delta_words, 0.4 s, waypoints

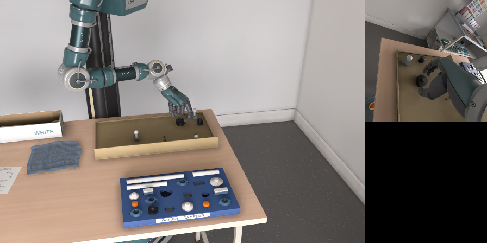R -13 821 1486, 1 100 0, 91 0 -42, 44, tips 15 17 124, 24 77 125, 7 76 125, -10 41 66, -21 39 60. Base. Camera 1600, 0 49 87, 100 0 0

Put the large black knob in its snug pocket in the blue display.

R down 13 tipaway 0 close 1t500500500i500499500m500499500r500500500l500500500 B500500500
